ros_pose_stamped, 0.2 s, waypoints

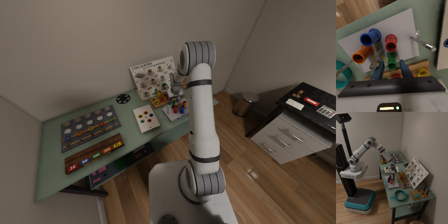R 633 0 94, 11 2 -99, -15 99 0, 43. Base. Camera 0 139 748, 63 -9 -77, -14 -99 0
pose: {position: {x: 0.6327, y: -0.0001, z: 0.0937}, orientation: {x: -0.076, y: 0.996, z: 0.004, w: 0.056}}
gripper: {position: 0.0435}
base: {forward: 0.0000, left: 0.0000, turn_left: 0.000}

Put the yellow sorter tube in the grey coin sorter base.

pose: {position: {x: 0.6568, y: 0.0174, z: 0.1290}, orientation: {x: -0.071, y: 0.996, z: 0.005, w: 0.052}}
